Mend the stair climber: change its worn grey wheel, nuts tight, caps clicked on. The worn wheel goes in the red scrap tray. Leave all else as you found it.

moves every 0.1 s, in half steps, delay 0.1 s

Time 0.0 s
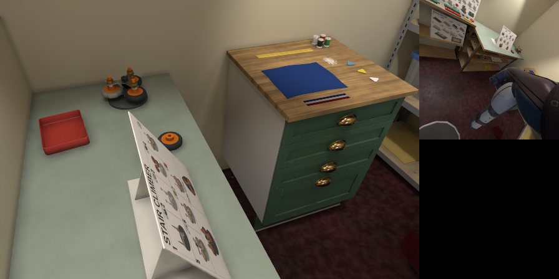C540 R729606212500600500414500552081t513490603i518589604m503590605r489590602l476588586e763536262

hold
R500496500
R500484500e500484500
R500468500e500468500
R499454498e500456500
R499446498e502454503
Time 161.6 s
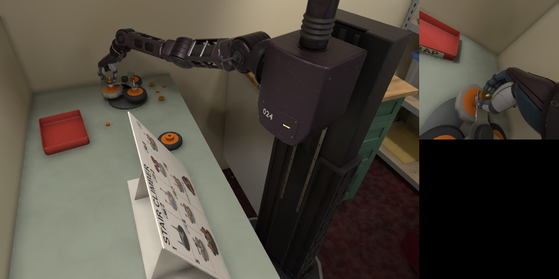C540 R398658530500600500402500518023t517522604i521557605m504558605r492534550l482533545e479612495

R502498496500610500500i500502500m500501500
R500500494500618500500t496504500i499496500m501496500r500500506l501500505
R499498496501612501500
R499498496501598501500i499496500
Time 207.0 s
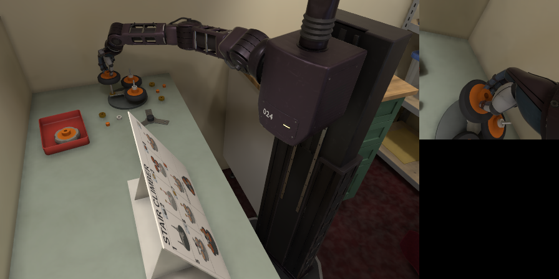C540 R398651530500600500424500565020t513522604i520556605m504554605r492536547l482535543e483600503

R503514497
R503508497t503525491i497484495
R503508497t503526490m500489495
R503506497
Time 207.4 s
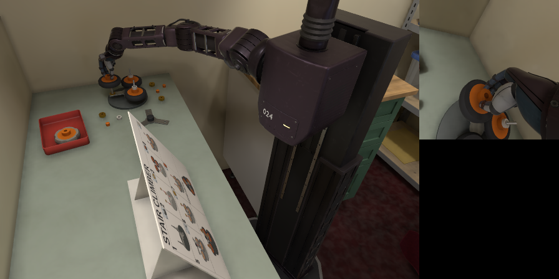C540 R398654530500600500424500565020t513522604i520556605m504554605r492536547l482535543e483600502

R503502497
hold
hold
hold
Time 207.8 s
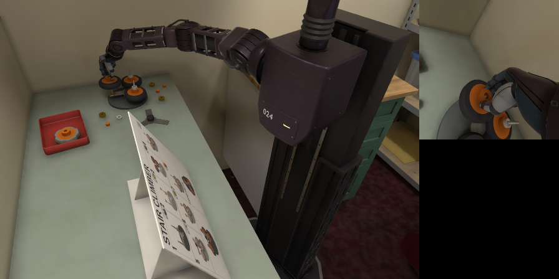C540 R398655530500600500424500565020t513523604i519557605m504554605r492536547l482535543e482601502

R503508497
R503522497
R503534497t502525491m501490496
R503538497
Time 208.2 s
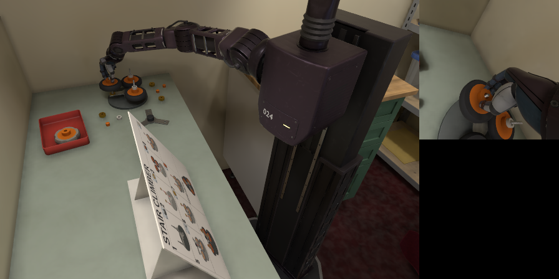C540 R398659530500600499424500565020t513522604i519557605m504554605r492536547l482535543e482601502

R503532497
R503522497
R503512497t502524491i499486495m500491496
R503506497t502523492
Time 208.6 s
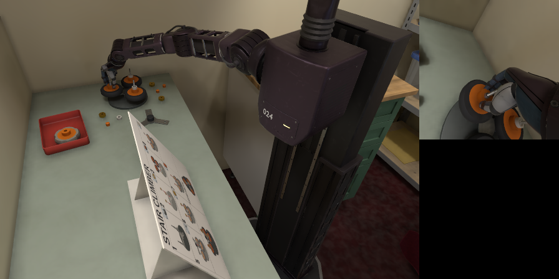C540 R398665530500600500424500565021t512522604i519556605m505555605r492536547l482535543e481604500

Ri499487496
Rt503522493
hold
Rm500492497
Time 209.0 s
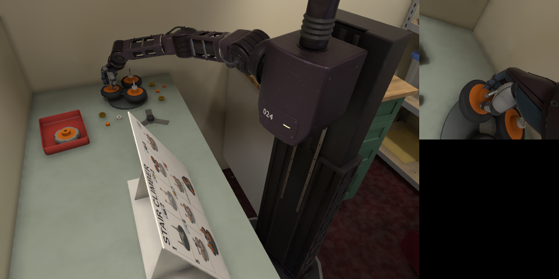C540 R398666530500600500424500565021t512522604i521556605m505555605r492536547l482535543e480605499

hold
Rt501511497i499494498m500496498
Rt499500500i499500500m499500500
Rt500498500i500502500m500502500
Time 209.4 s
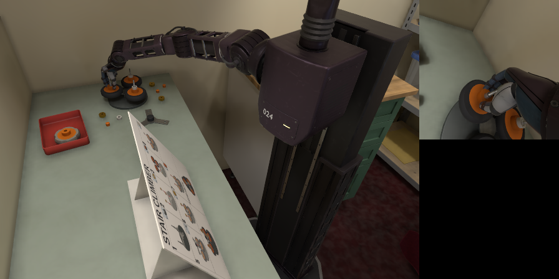C540 R398666530500600500424500565022t512521604i521556605m506555605r492536547l482535543e480605499

R503498497t500496500i500504500m500504500
R503496497t501493500i500508500m500509500r500500501l500500501
R503490497r500497503l500498504
R503478497t501497500i499504500m500504500r500498505l500499503
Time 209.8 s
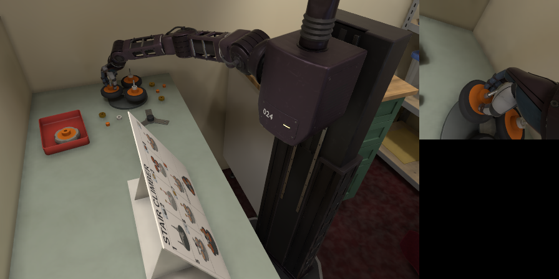C540 R398665530500600500424500565034t512515605i521562605m505562605r492536547l482535543e480605499

R504464499r500499503l501499505
R503444497t501506500i499498500m500499500r500500505l501499504
R504422496t501515498i499493499m500494499r500500503l501499502
R511428474500486500500t500505500i500498500m500498500r500500503l500500502
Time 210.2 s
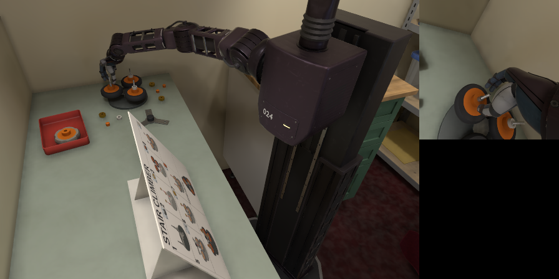C540 R398657530500600500424500565034t513517605i520563605m505563605r492533553l482533549e482601501

R526456440500460500500t501514497i500492499m500492499r500501500l500500499
R540494411500446500500t499496501i501499501m500499501r500500501l500500501
R545530396500452500500
R544558391500462500500t499492501i500502500
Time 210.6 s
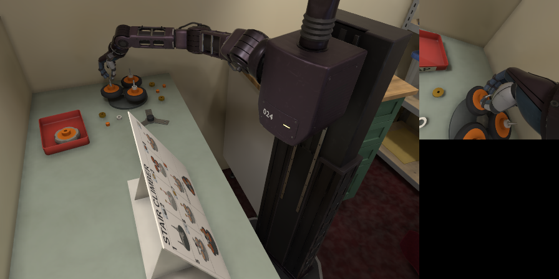C540 R403650518500600500410500544021t513525604i520558605m505558605r492534555l482533549e491605506

R543574390499468499500m500501500
R535580411499476499500e523530498
R521582443499486499500
R511574474
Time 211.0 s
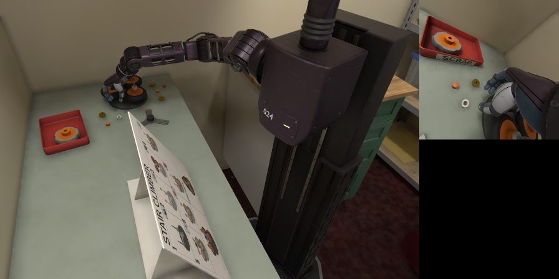C540 R411665499500600501403500526027t512519604i520559605m505559605r492533555l482533550e499613507

R505558490
R503536494
hold
hold
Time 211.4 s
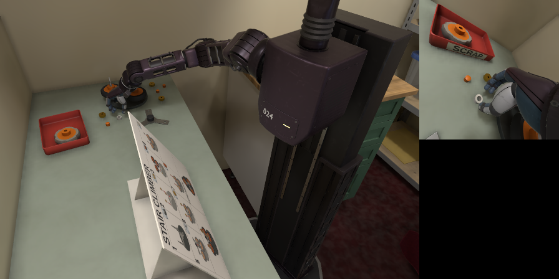C540 R411675498500600500403500525028t512519604i520559605m505560605r492533555l482533550e499617505

R500500497
hold
hold
hold
hold
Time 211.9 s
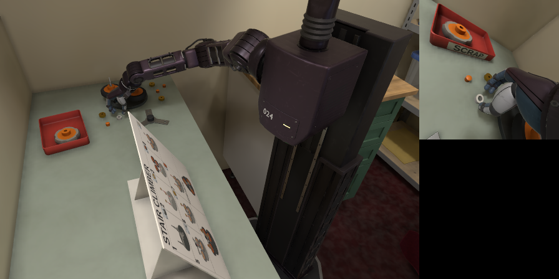C540 R411675498500600500403500525028t512519604i520559605m505560605r492533555l482533550e499617505

hold
R499498499
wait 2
R501498499
hold
R501500499
R500512497
R500522497
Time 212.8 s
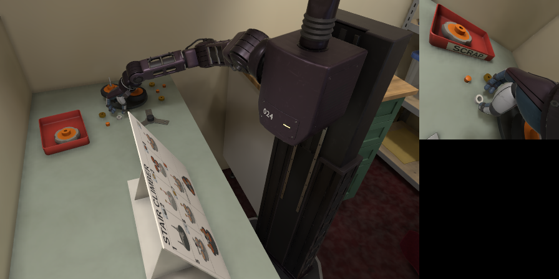C540 R411675498500600500403500525028t512519604i520559605m505560605r492533555l482533550e499617505

R501526499
R503522497t500505500i500496500m500495500
R503516497
R501508499t500505500i500496500m500495500
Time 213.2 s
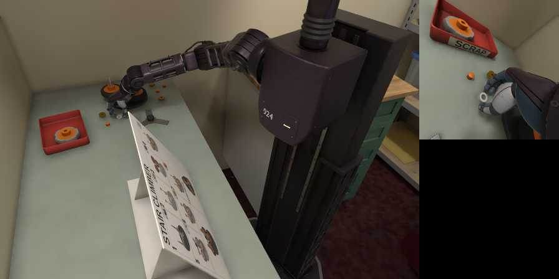C540 R411680498500600500403500525026t512520604i520558605m505558605r492533555l482533550e498619504

Rt500504500i500496500m500495500
R500500497500498500500t500504500i500496500
Rt500501500i500499500m500499500
R500498497500500500500t501506498i500499499m500498498r500500499l500500499
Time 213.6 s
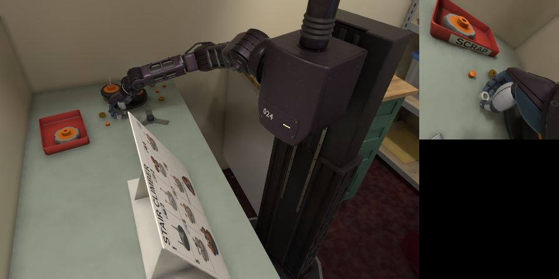C540 R411681498500600500403500524015t512525605i520553605m505552606r492533555l482533550e498620504

R501494499t501510497i499497499m500496498r500500497l500500498
R501486499t501511497i499495499l501500498
R501474499500504500500i499493498m500495498r500500497l501500498
R499458501500508500500l501501498
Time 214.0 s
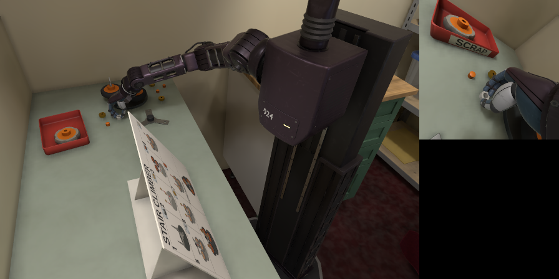C540 R411680498500600500403500524013t513527604i520554605m505552605r492533553l482533548e499619504

R495438510500516500500r500500498
R491422525500524500500t501510497r500500498l500500498
R481412547500532500500e483464508
R472408567500536500500r500500498l500500498
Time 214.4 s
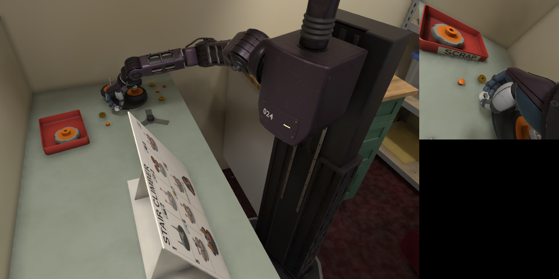C540 R410669500500600499406500534012t512527604i520553605m506551605r492534551l483533546e499616506

R464418585501534499500
R461430593501532499500
R462452589503528500500
R470472577501522501500r500501499l500501499
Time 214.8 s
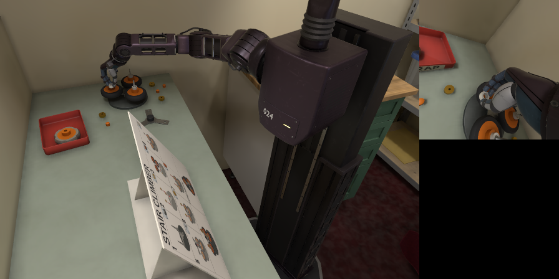C540 R404652516500600499416501555012t512527604i520553605m506551605r492533549l482533544e491608505

R478492556501514501500
R487504536501510501500
R495506518
Rm499495499r499501499l500501499
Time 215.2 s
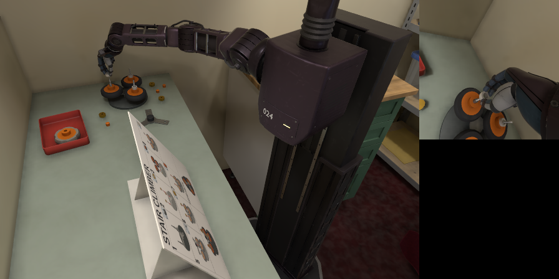C540 R398650529500600499424501564012t512527604i520553605m506551605r492534548l482534543e484602503

hold
hold
hold
hold
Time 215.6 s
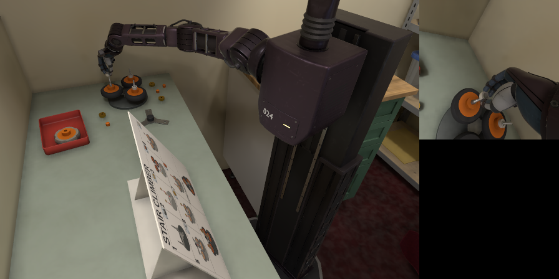C540 R398650530500600499424500565012t512527604i520553605m505551605r491535547l482535543e483602502

R504500496
hold
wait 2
R501502499
R501506499
